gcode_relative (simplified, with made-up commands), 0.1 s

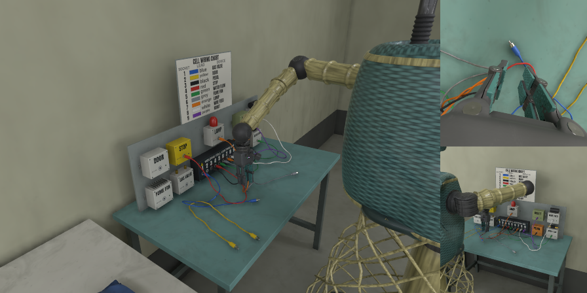R 603 10 106, -10 2 -100, 16 99 0, 31. Base. Camera -26 971 775, 58 -71 -40, -79 -61 -3

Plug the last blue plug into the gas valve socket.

G91 G1 X-6.5 Y0.8 Z-5.3 A0.2 B0.1 C7.3 S31.4
